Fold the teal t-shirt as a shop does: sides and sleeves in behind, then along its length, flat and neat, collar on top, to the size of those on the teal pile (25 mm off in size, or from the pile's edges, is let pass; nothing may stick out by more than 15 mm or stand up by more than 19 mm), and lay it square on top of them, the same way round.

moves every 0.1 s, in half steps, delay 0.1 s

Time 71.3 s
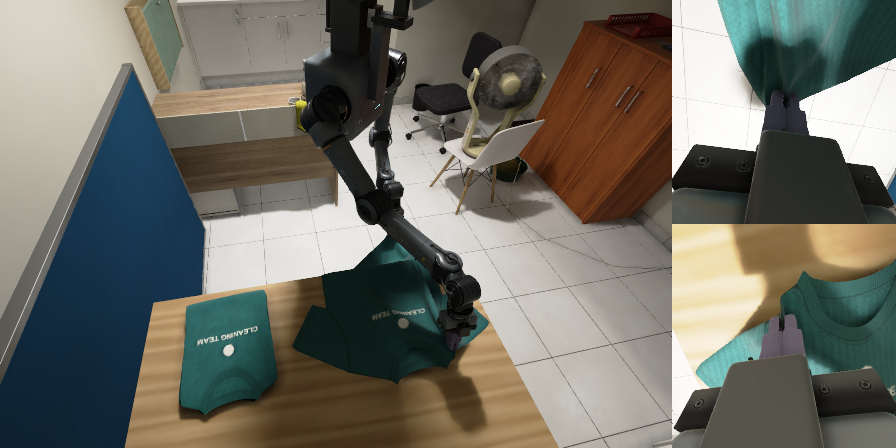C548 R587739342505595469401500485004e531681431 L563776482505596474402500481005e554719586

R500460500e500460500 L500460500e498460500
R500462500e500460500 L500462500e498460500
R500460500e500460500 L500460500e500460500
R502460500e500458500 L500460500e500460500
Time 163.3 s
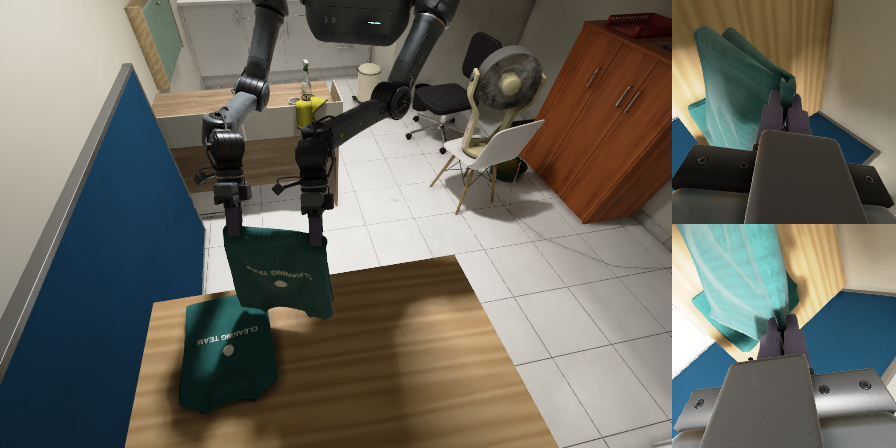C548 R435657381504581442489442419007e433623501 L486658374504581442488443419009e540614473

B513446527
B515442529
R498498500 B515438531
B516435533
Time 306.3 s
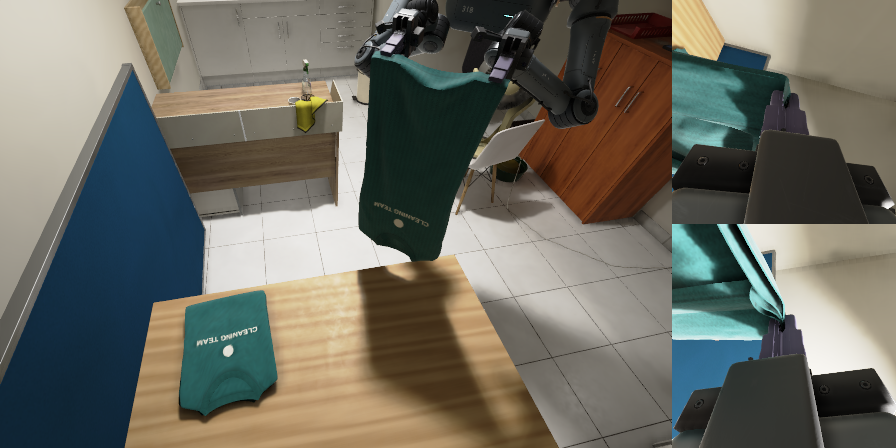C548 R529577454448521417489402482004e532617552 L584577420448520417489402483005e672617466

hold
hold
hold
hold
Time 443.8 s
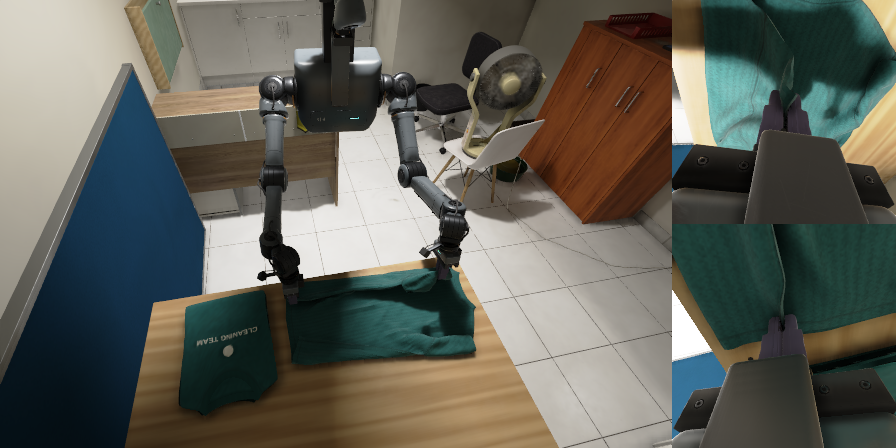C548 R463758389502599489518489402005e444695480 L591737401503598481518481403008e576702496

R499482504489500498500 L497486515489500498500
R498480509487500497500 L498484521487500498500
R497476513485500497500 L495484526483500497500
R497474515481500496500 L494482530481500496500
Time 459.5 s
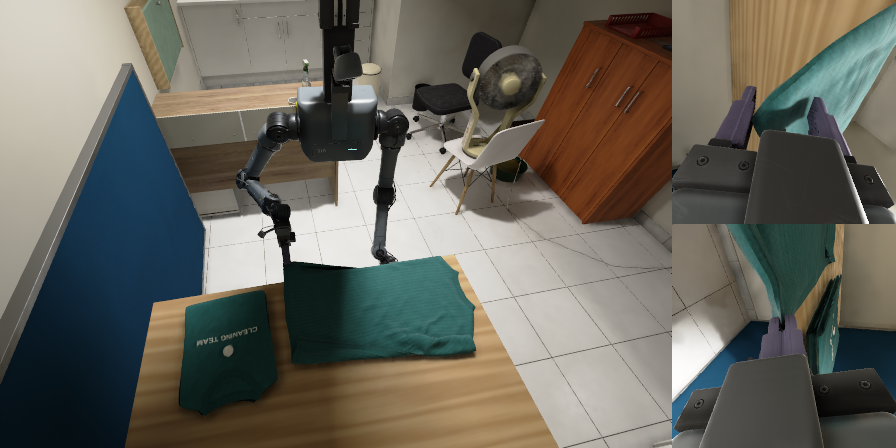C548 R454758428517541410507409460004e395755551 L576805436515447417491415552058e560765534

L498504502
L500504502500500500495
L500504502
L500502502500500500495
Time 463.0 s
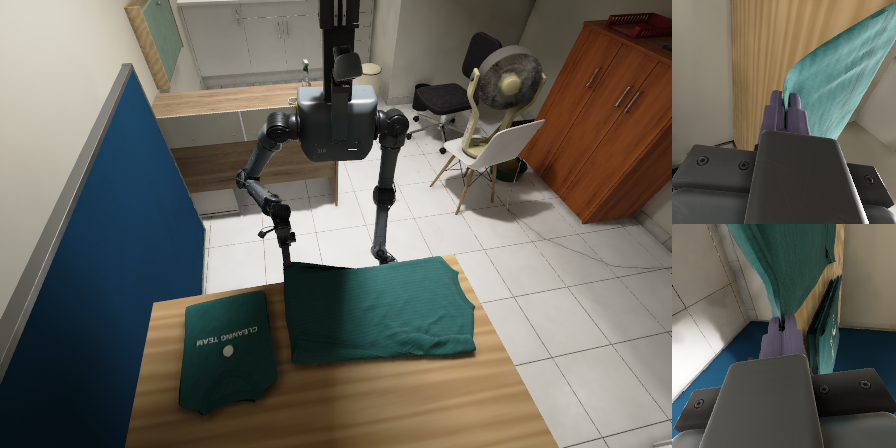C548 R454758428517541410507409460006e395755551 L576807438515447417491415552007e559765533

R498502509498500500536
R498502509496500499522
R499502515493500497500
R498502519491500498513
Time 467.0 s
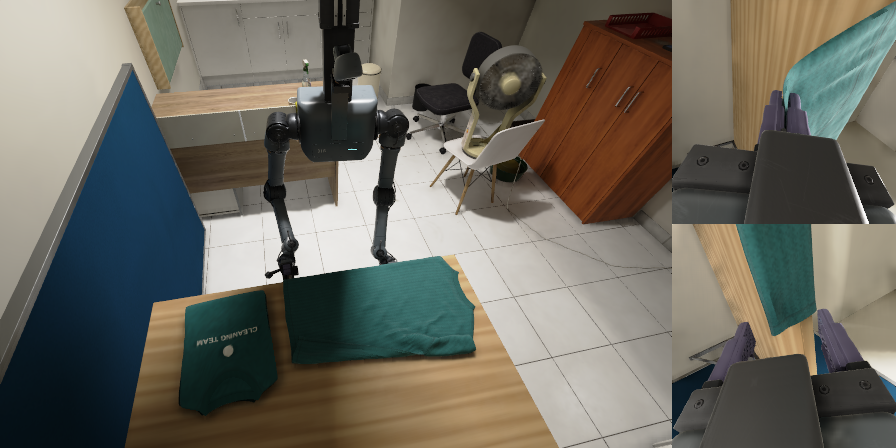C548 R454779420516447417490415552070e427768544 L576807438515447417491415552007e559765533

R506482470
R505480473
R504478481
R502478491
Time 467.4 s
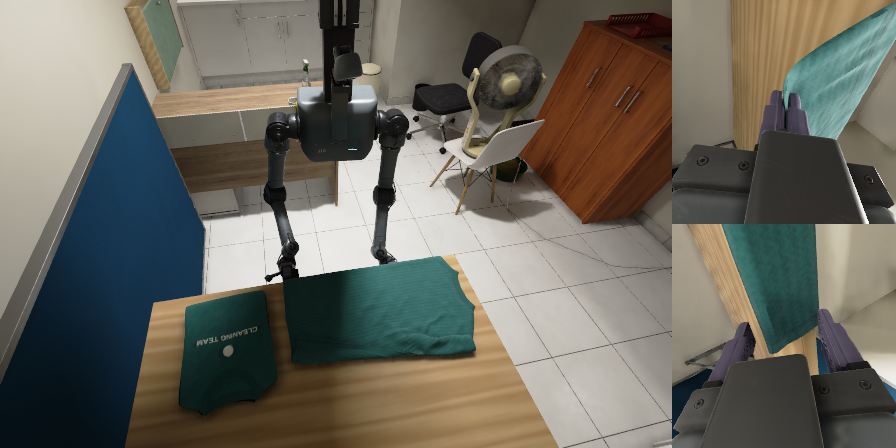C548 R455774414516447417491415552070e428767539 L576807438515447417491415552007e559765533

R500484498
R500490502500500500495
R500494502
R500498502
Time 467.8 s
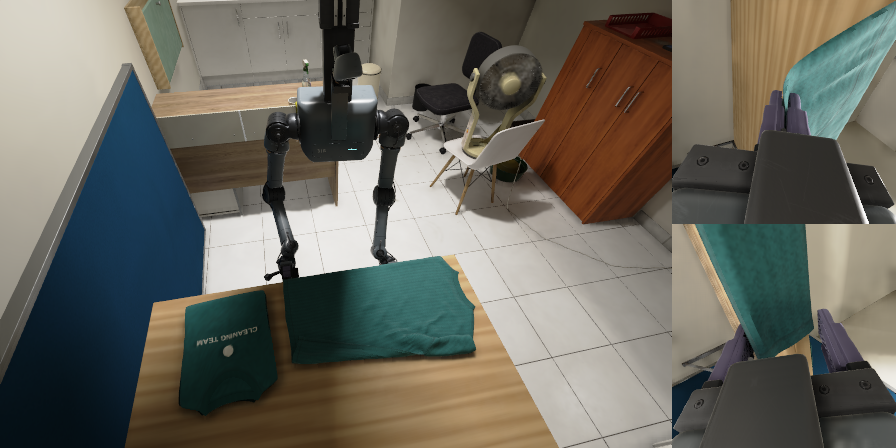C548 R455771413516447417491415552070e427767539 L576807438515447417491415552007e559765533

R499502504
R499504504500500500495
R499504504
R499502504500500500495
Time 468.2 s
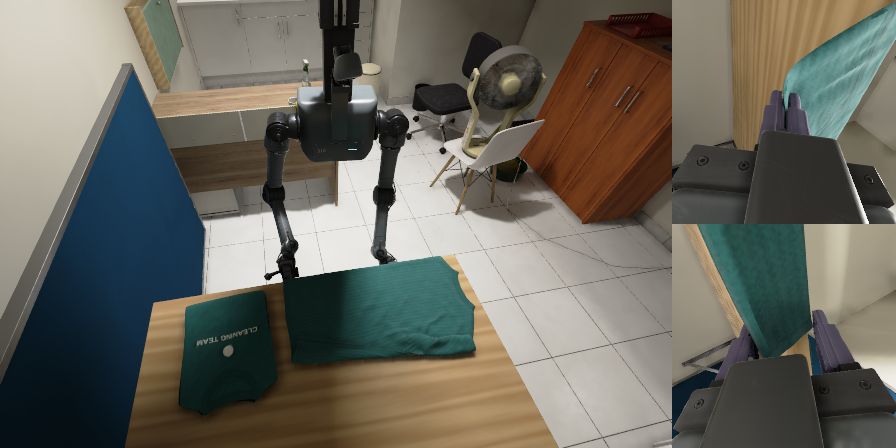C548 R455772414516447417491415552060e427767540 L576807438515447417491415552007e559765533

R499502504
R499504504500500500495
hold
R501502504500500500495
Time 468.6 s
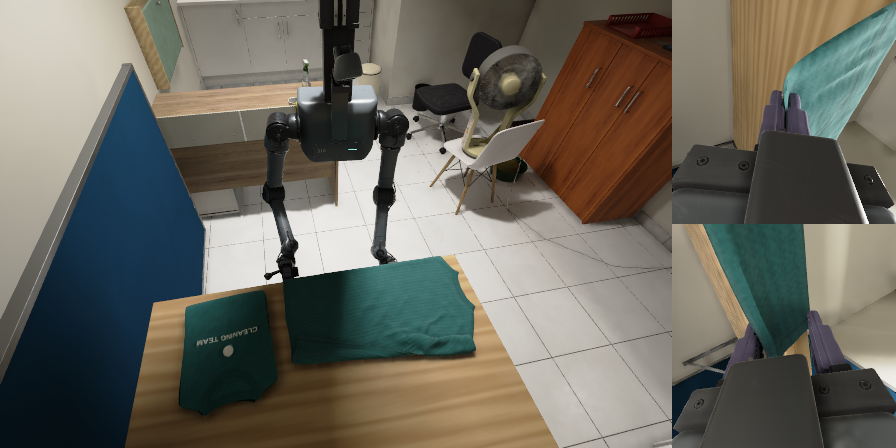C548 R454772415516447417491415552050e427767541 L576807438515447417491415552007e559765533

R501502504
R499504504500500500495
R499504504
R499504504500500500495
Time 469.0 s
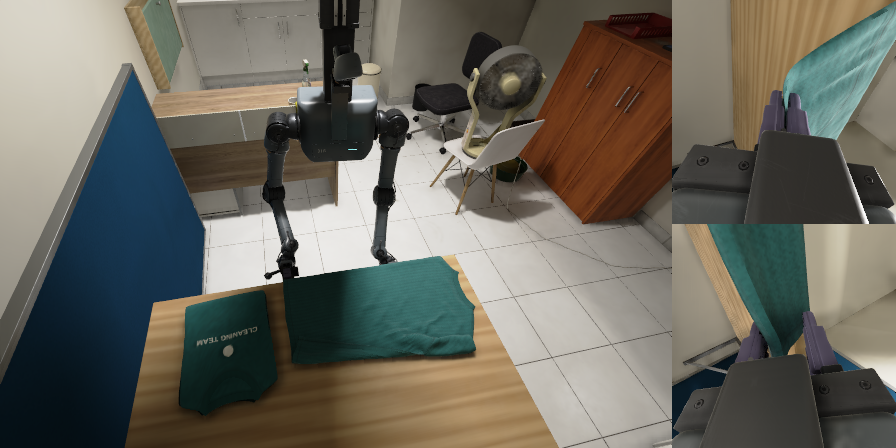C548 R454773416516447417491415552040e427767541 L576807438515447417491415552007e559765533

hold
R499502504500500500495
R499502504
R499502504500500500495
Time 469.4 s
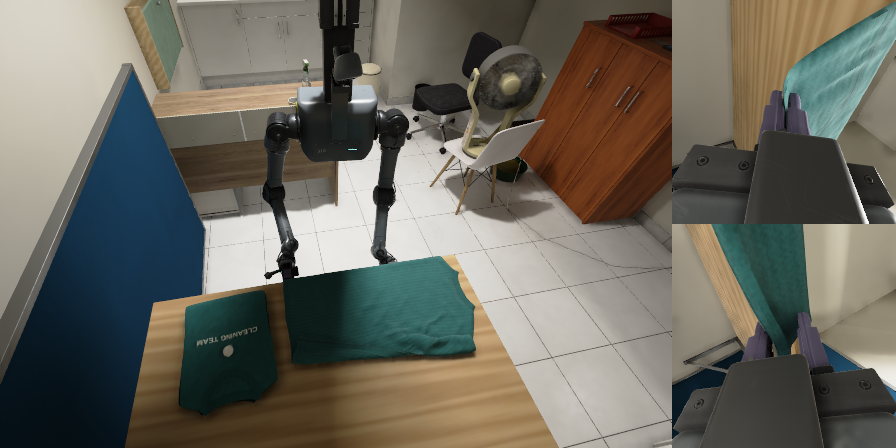C548 R454773417516447417491415552030e427767542 L576807438515447417491415552007e559765533

R499502504
R499500504500500500495
hold
R500500500500500500495
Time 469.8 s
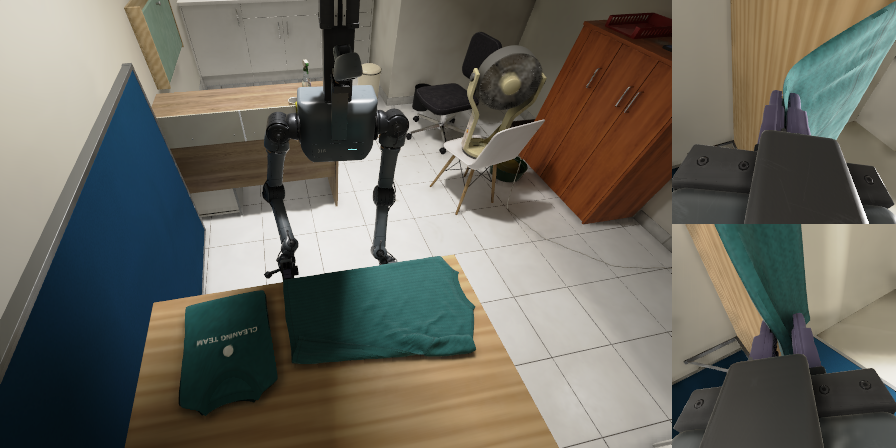C548 R454774418516447417491415552020e426768543 L576807438515447417491415552007e559765533

hold
R500500500500500500495
hold
R500500500500500500497
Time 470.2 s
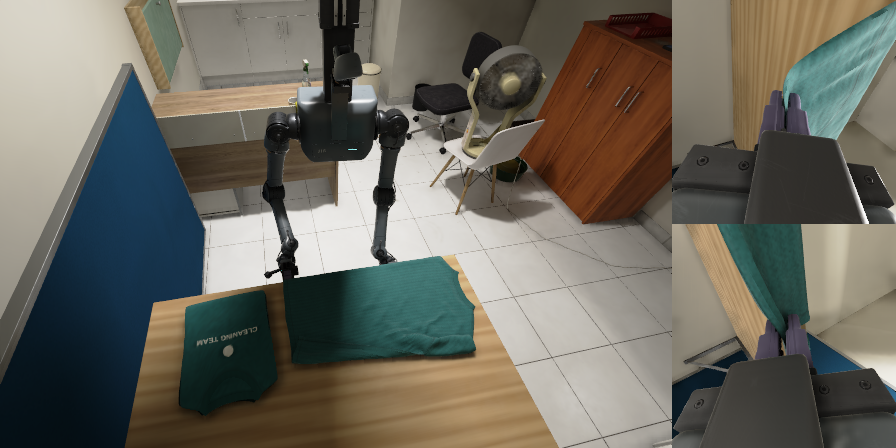C548 R454774417516447417491415552010e426768543 L576807438515447417491415552007e559765533

hold
R500500500500500500497
hold
hold
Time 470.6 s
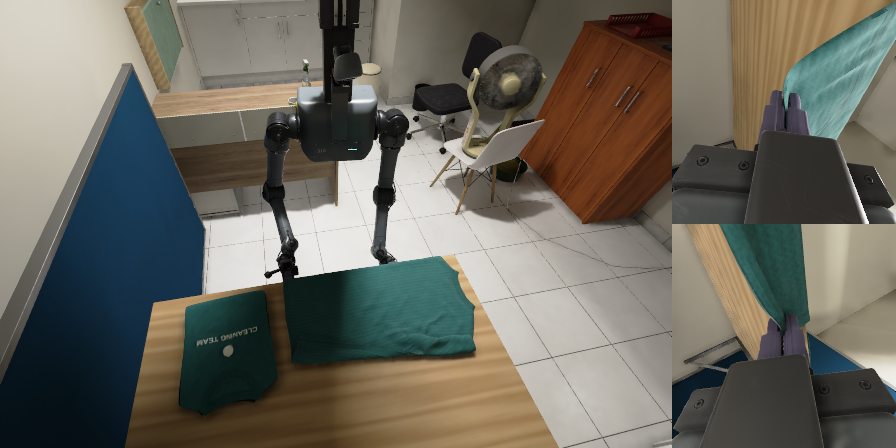C548 R454774417516447417491415552006e426768543 L576807438515447417491415552007e559765533

hold
R500500502502500500500 L499500504502500500500
R499498504506500501500 L498498511
R498496511509500502500 L496498521504500501500
R497496515513500503500 L495498527e501510545
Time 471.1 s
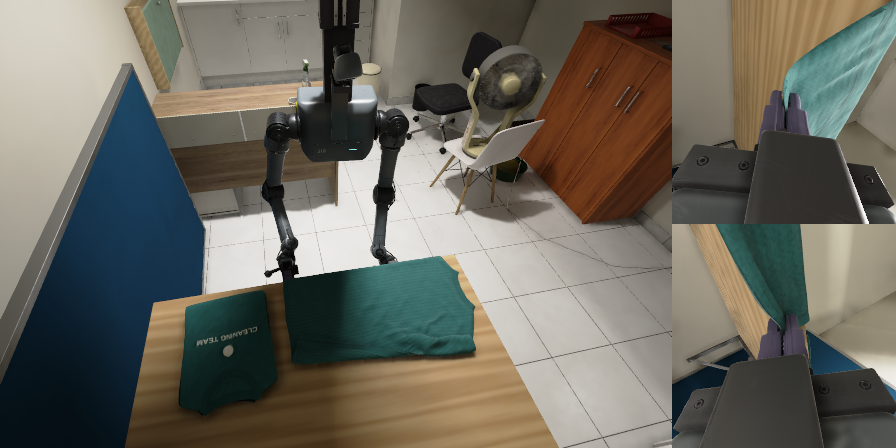C548 R454773418516450415491414550006e425767544 L576807439515448416490415551007e559766536

R497494517517500503500 L493494534504500501500e505510552
R497492515517500503500 L493490536506500501500e513512565
R497490513517500505500 L493488538506500501500
R499488515519500504500 L493486538506500501500
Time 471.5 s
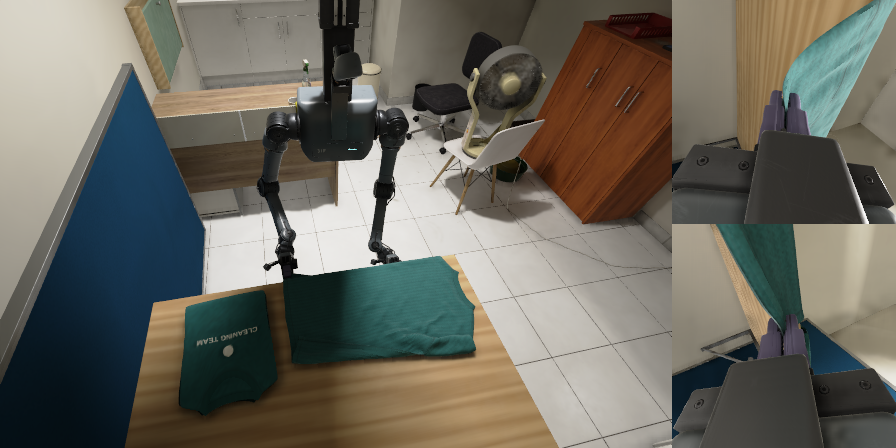C548 R453772421517461410493408539006e419766551 L574805447516452414491412547007e561768548

R500486512521500504500 L492484538508498500500
R498486511521500504500 L493482538509498502500
R498484509521500504500 L493478538511500504500
R497482507524500505500 L492476538513502502500
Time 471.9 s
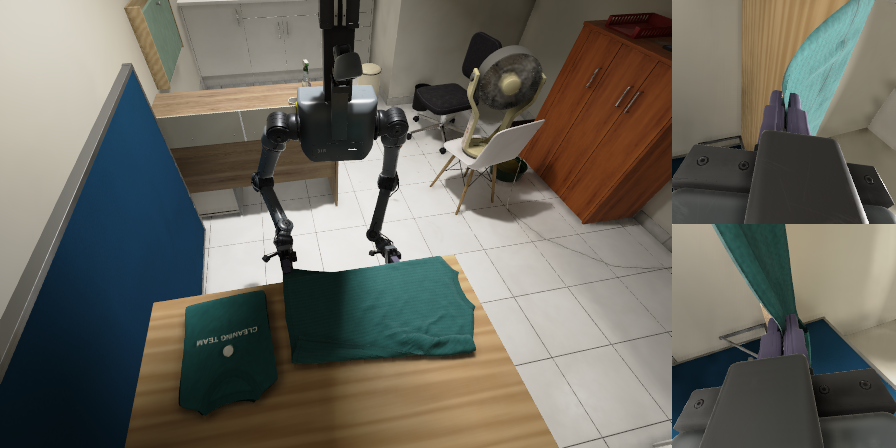C548 R453769424517476404496403523006e411763557 L573802455517458411492409541007e569769564

R499478506524500505500 L492474538513500502500
R499476506522500506500 L493470536513500503500e550482555
R499478506521500504500 L491470535511500502500e548480547
R499480504519500502500 L494472530511500502500
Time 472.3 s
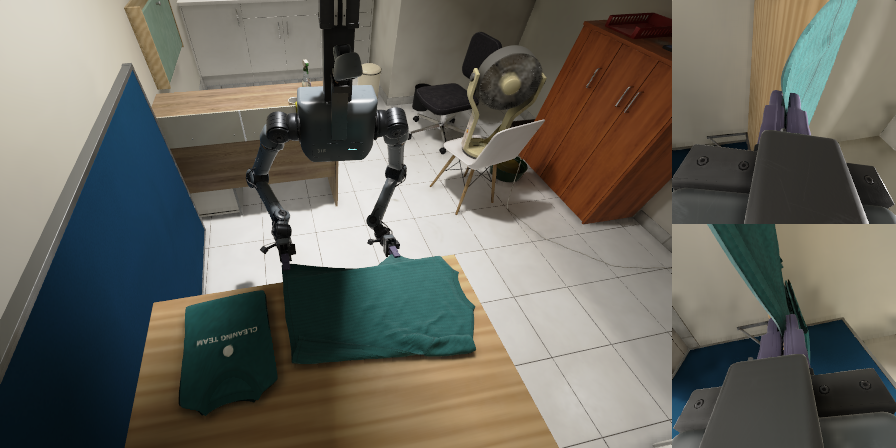C548 R452764426518494402499400506006e405760560 L571795464518468407494405531007e580765579

R500484502513500503500 L496480521
R500490500507500503500 L497486513504502501500
L497494505502500500500
R500498500502500500500 L500498500
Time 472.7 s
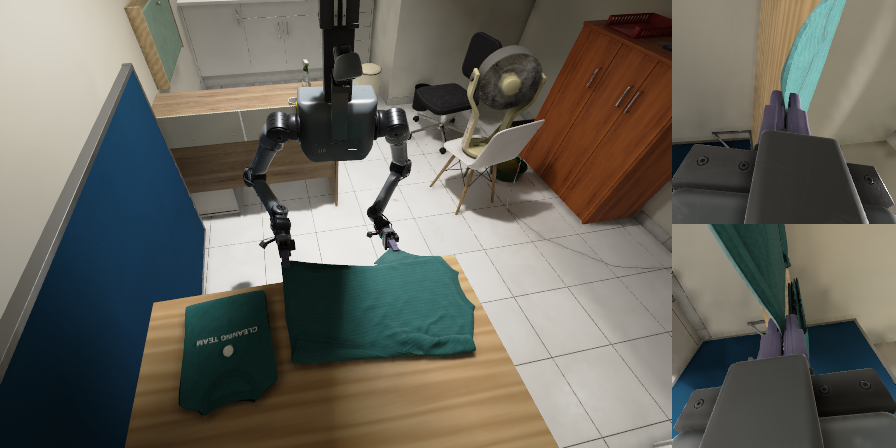C548 R453761426518503402501400497006e402759560 L570791468517473405495404526007e587762585

hold
hold
R500502500
hold
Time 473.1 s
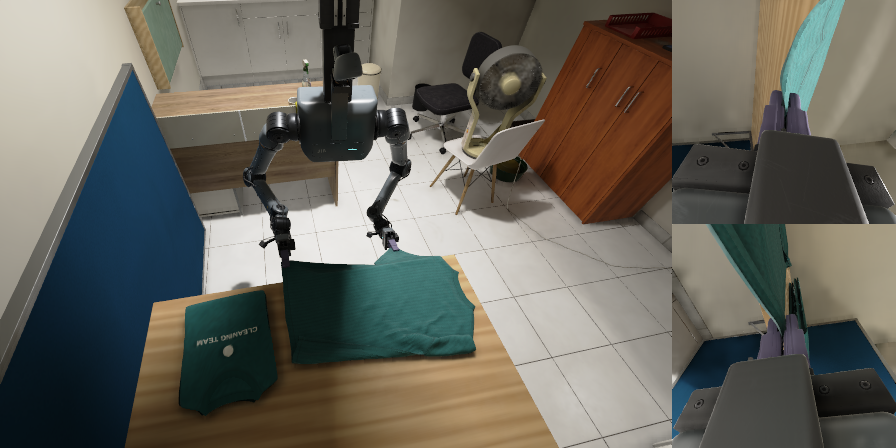C548 R453761426518504402501400497006e402759560 L570791468518473405495404527007e587762586

L500498500
Re500494500 L500494500e502494500
L500490500e502488500
Re504486501 L500486500e500484500
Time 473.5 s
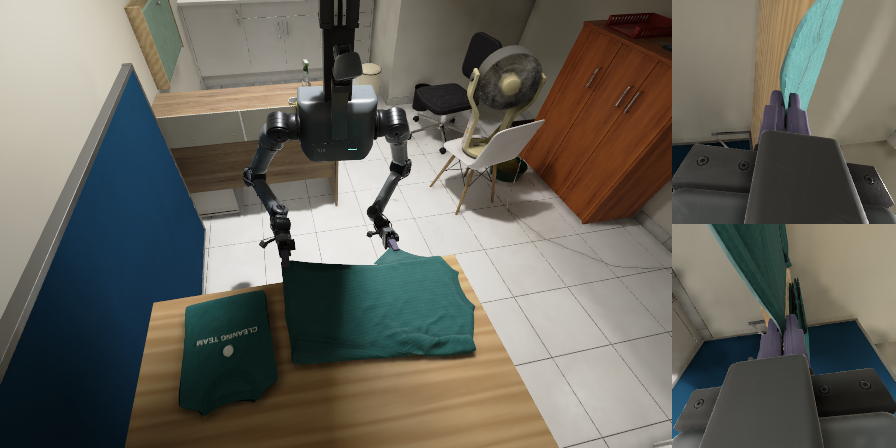C548 R453761426518503402501400497006e402758560 L570790468518473405495404527007e587762586

Re504484501 L500482500e500480500
R500502500e506478501 L500478500e500476500
Re506476501 L500474500e500472500
Re508472500 L500470500e500470500
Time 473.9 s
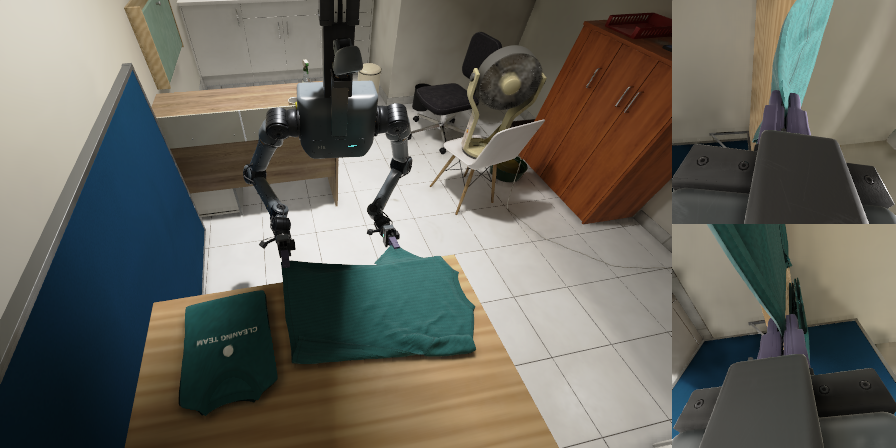C548 R453761426518504402501400497006e402754560 L570786468518473405495404527007e587757585

Re508470500 L500468500e500466500
Re510468500 L500464500e500462500
Re510466500 L500462500e498460502
Re510466498 L500460500e500460502
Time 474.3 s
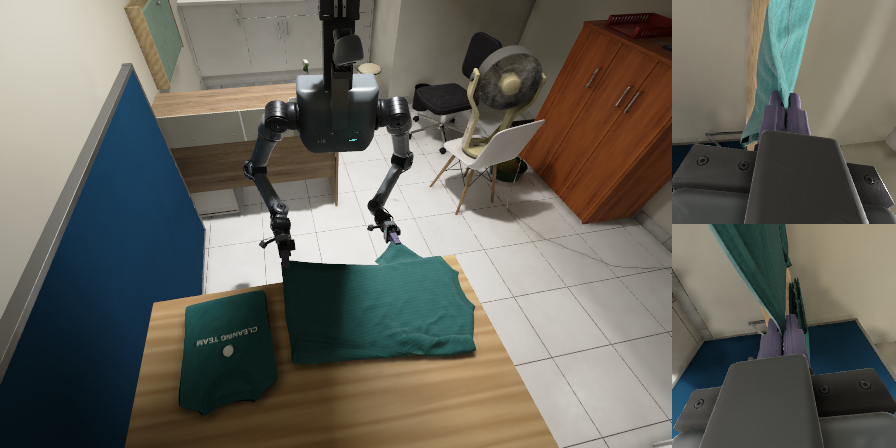C548 R453761426518503402501400497006e404748560 L570778468518473405495404527007e587750585

Re512466498 L500458500e502460502
Re512466498 L500458500e502460502
Re512466498 L500458500e502460502
Re511466496 L500456500e502458502
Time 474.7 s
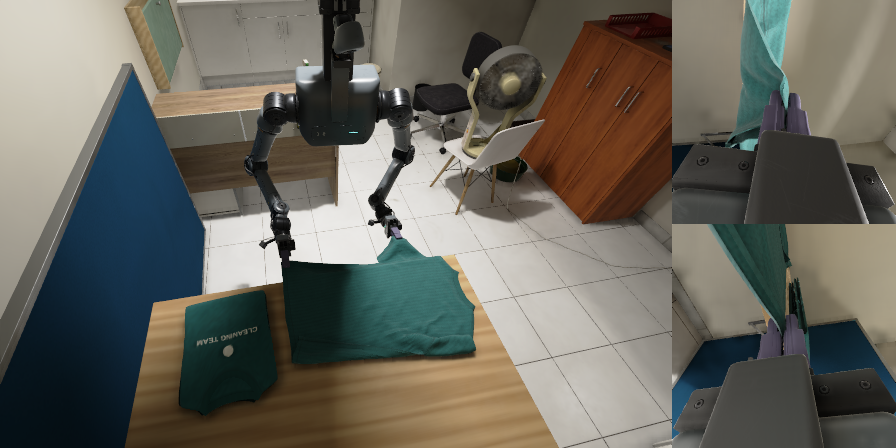C548 R453761426518503402501400497006e407740560 L570769468518473405495404527007e587741586

Re511466496 L500458500e502458502
Re513466495 L500458500e502460502
Re513466493 L500460500e500460500
Re513466493 L500462500e498460500
